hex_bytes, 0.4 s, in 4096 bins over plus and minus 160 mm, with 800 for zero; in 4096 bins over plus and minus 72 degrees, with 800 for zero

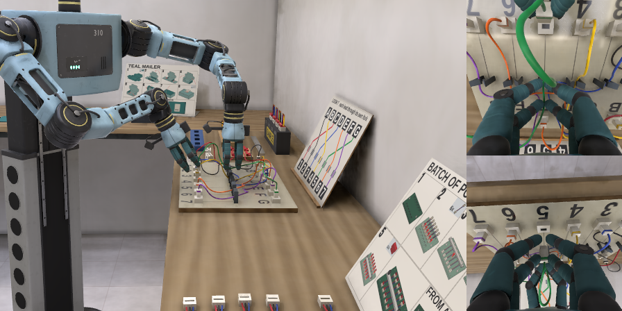R -114 418 1594, 51 85 8, -7 -5 100, 4, tips 18 -10 131, 19 10 131, -19 13 132, -19 -13 132. L 10 420 1605, 0 100 0, -9 0 100, 1, tips 18 7 130, 19 -10 130, -19 -8 130, -19 8 129. Base. Camera 509, 1 24 97, 100 -3 0

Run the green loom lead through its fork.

82F80D84780B817804F718008008008008008008008008008008008007FB7F88E8800800800FFF800800800800800800800800800800800800800800800
